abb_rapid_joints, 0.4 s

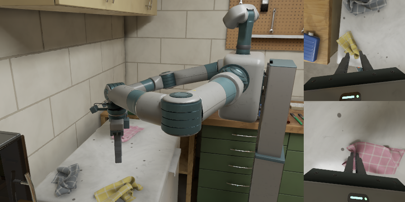R joints 75 -3 -89 56 -104 84 60, 678 92 13, 0 -1 -100, 0 -100 1, 9. L joints 117 85 -120 121 -90 86 65, 432 501 161, 0 0 -100, 50 -87 0, 39. Torso joints 764. Base. Camera -34 1243 665, 38 -87 -30, -91 -40 1
T_ROB_R: MoveAbsJ [75.3,-3.4,-89.2,56.2,-103.6,83.6,60.3], vmax, fine, tool0;
T_ROB_R: g_MoveTo 8.5;
T_ROB_L: MoveAbsJ [116.8,85.2,-119.8,120.7,-89.9,86.2,64.6], vmax, fine, tool0;
T_ROB_L: g_MoveTo 39.3;
Set_torso [764.2];
Set_base [0.0,0.0,0.0];

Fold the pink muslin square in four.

T_ROB_R: MoveAbsJ [75.1,-2.9,-89.6,56.7,-103.8,83.8,60.4], vmax, fine, tool0;
T_ROB_R: g_MoveTo 0.5;
T_ROB_L: MoveAbsJ [116.8,85.1,-119.8,120.7,-89.9,86.2,64.7], vmax, fine, tool0;
Set_base [0.0,-0.1,0.0];
